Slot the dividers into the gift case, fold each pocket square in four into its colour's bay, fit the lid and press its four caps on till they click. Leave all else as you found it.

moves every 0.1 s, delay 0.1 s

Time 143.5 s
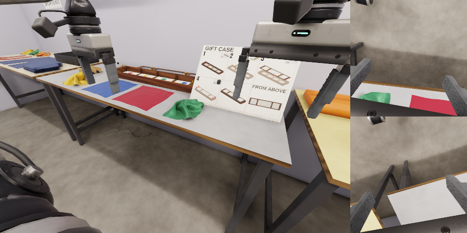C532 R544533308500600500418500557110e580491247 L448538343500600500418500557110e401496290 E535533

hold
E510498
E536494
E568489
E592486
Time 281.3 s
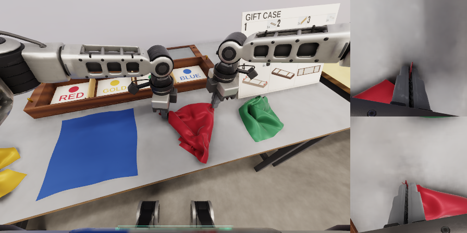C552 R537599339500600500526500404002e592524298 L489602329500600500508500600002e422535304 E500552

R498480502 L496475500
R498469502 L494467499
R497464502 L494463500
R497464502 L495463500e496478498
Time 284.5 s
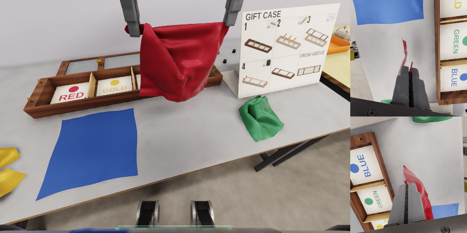C552 R531533342500600500527500404002e582496294 L479533328500600500509500600002e418498294 E500552

hold
hold
hold
hold
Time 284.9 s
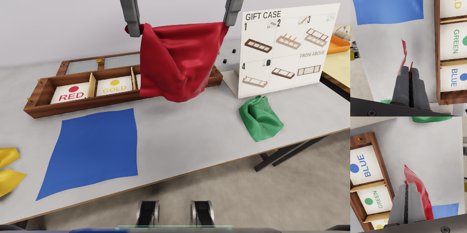C552 R531533342500600500527500404002e582496294 L479533328500600500509500600002e418498294 E500552

hold
L500502501499497505500e509492500
R502502501 L502502501498494510500e520484499
R502503501 L503501501498492512500e525481498
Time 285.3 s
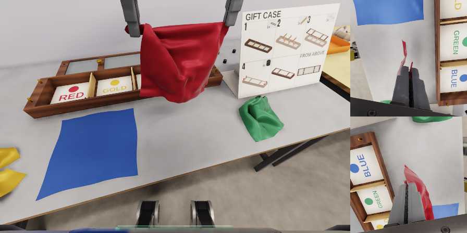C552 R531533342500600500526500404002e582496294 L479534328496600499506501600002e422495294 E500552

L503501502498492512500e526483497
R500502501 L503501501498493512500e528485497
L504501501498493511500e526487496
hold
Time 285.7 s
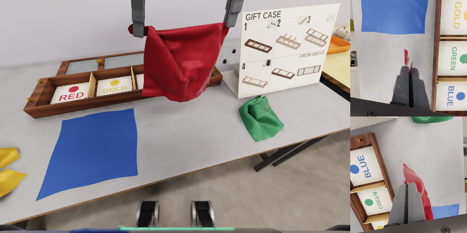C552 R531534342500600500526500404002e582496294 L481534329478597494493505600002e434488293 E500552

L501500500500499502500
hold
hold
hold
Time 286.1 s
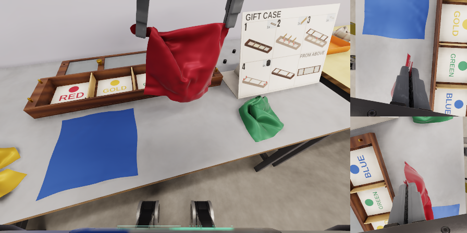C552 R531534342500600500526500404002e582496294 L481534329475596493491505599002e435487293 E500552

hold
hold
R502501487497501499500 L502501488498499497500
R505502475495501499500 L505502476495499495500
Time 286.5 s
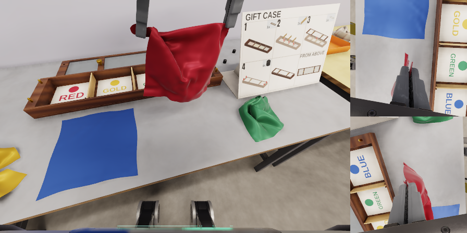C552 R531534342500600499526499403002e583496294 L481534328475597493491505599002e434487293 E500552

R506502471494500499500 L506502471494499494500
R507502472492500498500 L507502471494499494500
R506502472492500498500e510498494 L506503472494499494500e488499496
R506502471493500498500e510493490 L506502472493499494500e489499496
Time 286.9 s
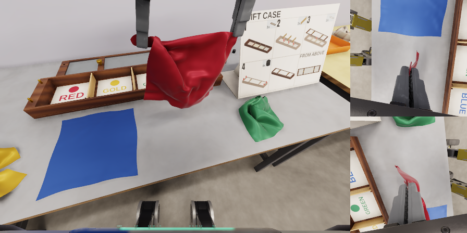C552 R534535329503599489525489404002e588496291 L484535316484597484490514599002e428487291 E500552

R506502471493500498500e509491489 L506501471494499494500
R506502472492500498500e509495491 L506502472494499494500
R506502472492500498500e509499493 L506502472494499494500
R506502472493500499500e510501494 L507502472494499494500
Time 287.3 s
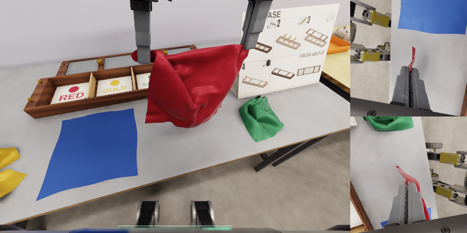C552 R537536317506598479525478406002e593494287 L487536303493597476491524597002e423488290 E500552

R506501472493500499500e510501494 L507502472494499494500
R506501472493500498500e509501494 L506502472494499494500
R506502472493500498500e508502494 L506501472493499494500
R506502471492500498500e509502494 L506501472493499494500
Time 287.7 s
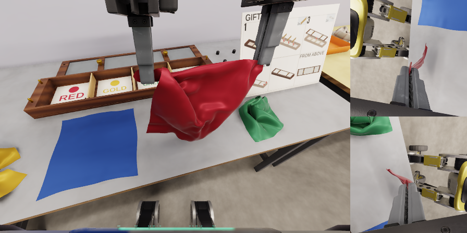C552 R540537304508595469524468408002e597495284 L490537291502595467492533594002e418489289 E500552

R506502471492500498500e508501494 L506501472494499494500
R506501474493500498500 L506502474495499495500
R504501484 L504501484496499497500
R501502496 L501501496
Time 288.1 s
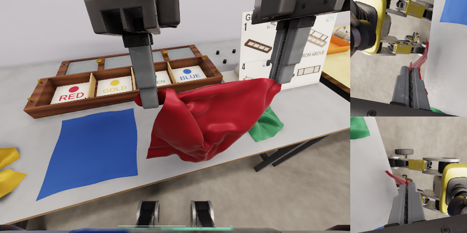C552 R542537292511591460523458412002e600495282 L492538279510591460493541591002e416490289 E500552

R498510505 L499510505
R497518510 L497519510
R497522512 L497522511
R497522512 L497522512e498509505
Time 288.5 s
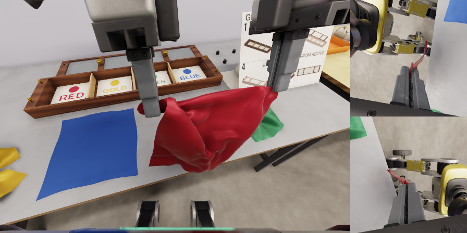C552 R541543295511591459523458412002e599498285 L492543281511590459493542590002e415494291 E500552

R496521514 L496522515501502499500e498509504
R496521518 L495520518502504498500
R495520520501500501500 L494519519502505499500
R495519519502500501500e491505509 L495519519502505499500
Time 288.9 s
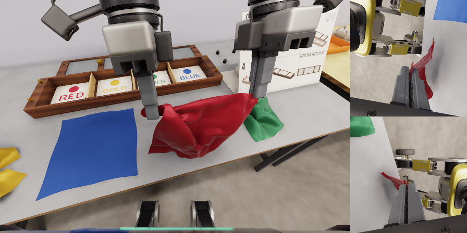C552 R540552302511591459523458412002e596502289 L490552288511591460497541591002e414499293 E500552

R495519519 L495520519502505498500
R495519520 L494520520502505498500
R495520520501500500500 L494520520501505499500
R495520519502500500500 L495519519502504499500
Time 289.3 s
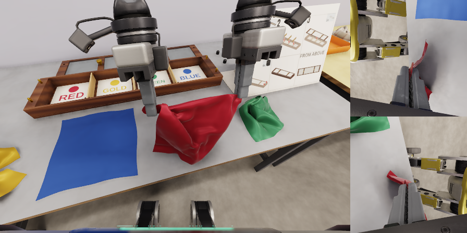C552 R537561310510591461523459412002e592506294 L487561297510592461506539592002e414505296 E500552

R495519519 L495519519502504498500
R495519519 L495519519502505498500e501509504
R495519519501500501500 L495520519501505498500e503508504
R495519519502500501500 L495519519502505498500
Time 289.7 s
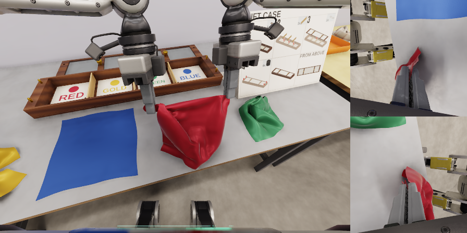C552 R535570319510592462524461411002e587510298 L485569305510592462513536592002e414510298 E500552

R495519519 L495519519502505499500
R495520519501500500500e486507508 L495519520502505499500
R495520520502500500500 L495520519502505498500
R495519520 L495519519502504498500
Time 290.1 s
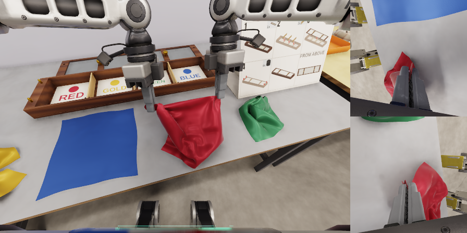C552 R533578327510593464524462410002e581514302 L483578314509593464521534592002e416515300 E500552

R495519519 L494519519502504499500
R495519519501500501500 L495520519501505499500
R495519519502500501500 L495519519501505498500
R495519519 L495518519502505498500
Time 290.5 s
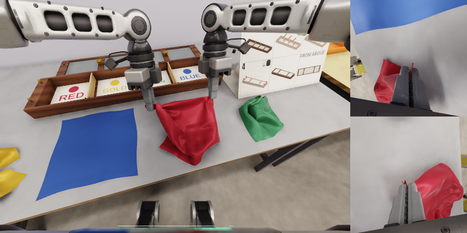C552 R531587336509593465524464410002e574521305 L481587322509593465528532591002e418521302 E500552

R495518518 L495517518502505498500
R495516517502500500500 L496517517502504499500
R496514516504500501500 L496515516504503500500e506502502
R497513515506500501500 L496513515506501501500e502500500
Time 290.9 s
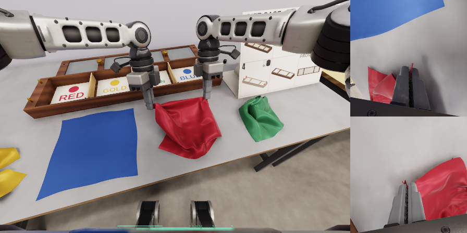C552 R528594344508594467524466409002e567526307 L479594330509594467535528589002e421525303 E500552

R497511514507500501500 L496510514507500502500
R496511513507500502500 L496510513507500502500
R496510512507500502500 L497510513507500502500
R497509513507500502500 L497510512507500502500
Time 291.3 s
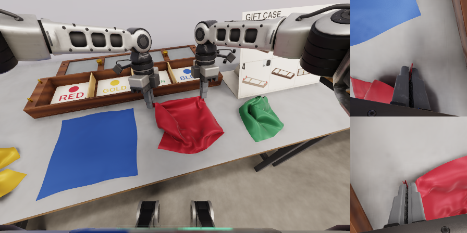C552 R527599350506597477525476406002e566529307 L477599336506597477535520592002e421526304 E500552

R497509513507500502500 L497509512507500502500
R497508511507500502500 L497508511506500501500
R498505507 L498505507504500501500
hold
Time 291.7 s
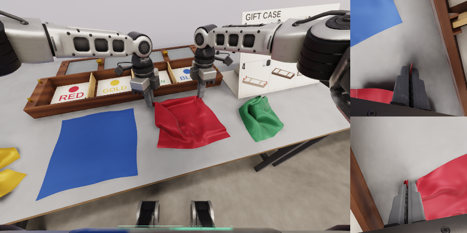C552 R525603355503599486525486404002e566530307 L476603341504599486534512593002e422527304 E500552

hold
hold
hold
hold
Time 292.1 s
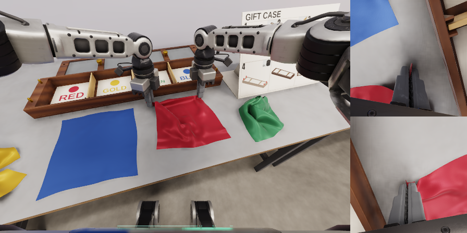C552 R525603355503599486525486404002e566530307 L475603342503599487534512593002e422527304 E500552

R501500500500500500534 L499500500500500500533
hold
R500500500
hold
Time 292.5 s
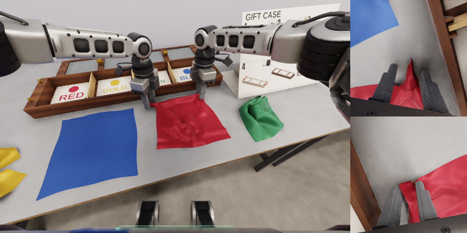C552 R526603355503599486525486404036e566530307 L475603342503599487534512593035e422527304 E500552

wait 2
R500498500 L501498499
R501488498502500500500 L501488498501498500500
R503478495503500500500 L500478496503495501500e493482496
R505476491503500501500 L502476492504494502500
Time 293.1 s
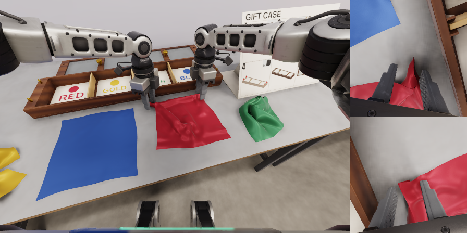C552 R526600354503599488525488404036e570526306 L475600341503599488532510594035e420523303 E500552

R506480487503500501500 L503480487503494502500
R507486481503500501500 L505486482502493501500
R508491475502500501500e527485489 L508492477502491501500
R511497469502500501500 L510497472502490501500
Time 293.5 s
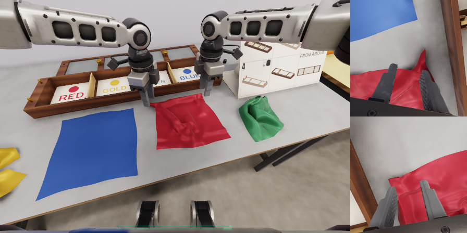C552 R529592347502600493526493404036e581520303 L477592334502600493522506597035e417517301 E500552

R512502465 L511501469502491501500
R512504463501500500500 L512503467501491501500e502492499
R512504462502500500500 L512504467501490501500e505492500
R512504462502500501500 L512505466502490501500e507493501
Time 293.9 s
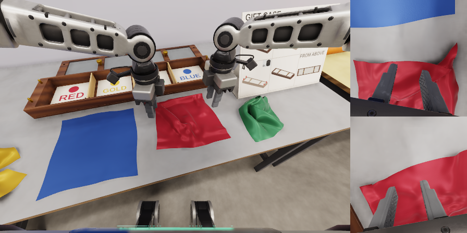C552 R534592332501600496526496403036e594517296 L482592321501600496507504600035e418514300 E500552

R512505462502500501500 L512505466502491501500e508495502
R513505462 L513504466502491500500e511494502
R512504464501500500500 L512504468501491500500
R507502478 L507502480501494501500
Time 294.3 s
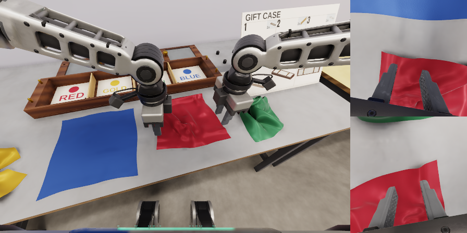C552 R540594315500600500526500403036e604517289 L488594306500600500493500600035e422511301 E500552

R502501493
hold
hold
R500508501 L500509500
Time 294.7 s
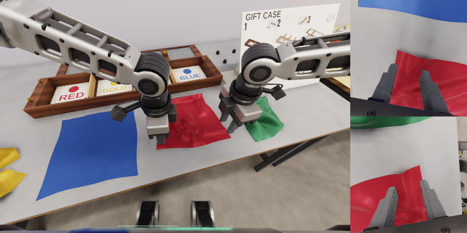C552 R541595311500600500526500403036e605517288 L489595302500600500489500599035e423511301 E500552

R500516502 L500517501
R501520502 L500520501
R501519502 L500518501
R500513501e498503503 L499513501
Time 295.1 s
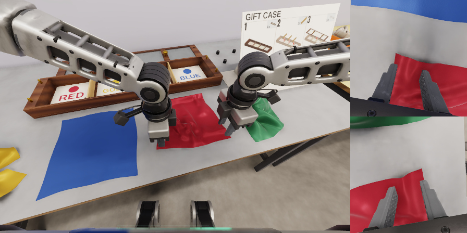C552 R541602312500600500526500403036e604521290 L489602303500600500489500599035e425515303 E500552

R500508501 L500508501
R500505500501499500500 L500506500
R500505499 L500505499
R500503500 L500503500
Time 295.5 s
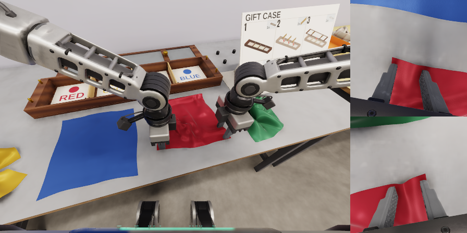C552 R541605312500600500526500404036e603522290 L489605303500600500489500599035e425517304 E500552

hold
hold
R500503500500500500493 L500503500499500500494
hold
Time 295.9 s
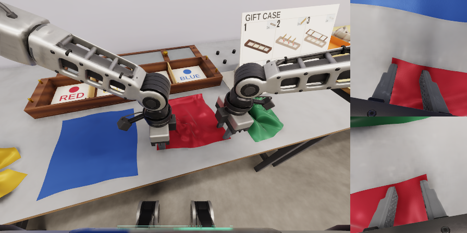C552 R541605313500600500526500404032e603522290 L489605303500600500489500599035e425517304 E500552

L500503500500500500500
hold
R500503500500500500494 L500503499500500500494
hold
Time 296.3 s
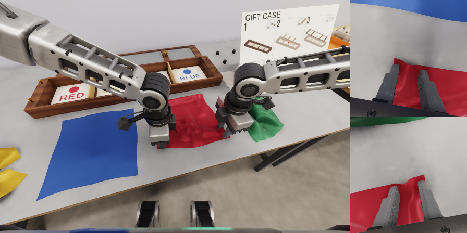C552 R541605313500600500526500404024e603522290 L489605303500600500489500599024e425517304 E500552

R500503500500500500494 L499503500500500500494
hold
R500503500500500500493 L499503500500500500493
hold
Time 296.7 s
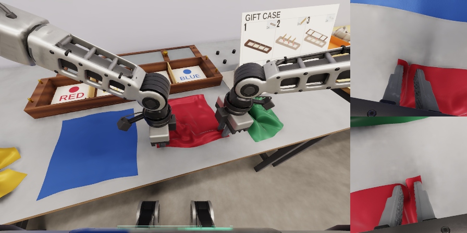C552 R541605313500600500526500404012e603522291 L489605303500600500489500599011e425517304 E500552

R500503500500500500496 L499503501500500500496
hold
hold
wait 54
R500496501 L499496502500499501500
